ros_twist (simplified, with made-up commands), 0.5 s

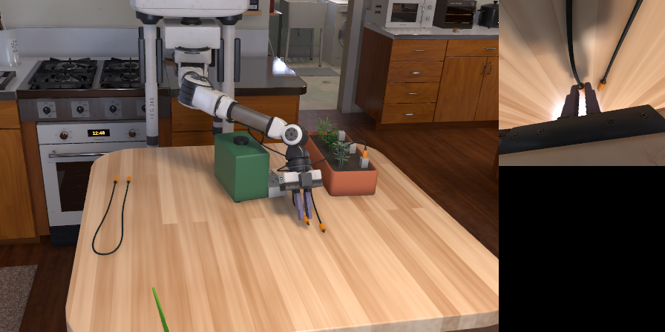R 962 239 33, 50 6 -86, -13 99 -2, 12. Base. Camera 2189 -178 737, -90 19 -40, 19 98 4

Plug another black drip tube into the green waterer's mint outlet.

twist: {linear: {x: -0.056, y: -0.013, z: 0.061}, angular: {x: -0.14, y: 0.42, z: 0.70}}
gripper: {position: 0.000}
cmd_vel: {linear: {x: 0.000, y: 0.000}, angular: {z: 0.000}}
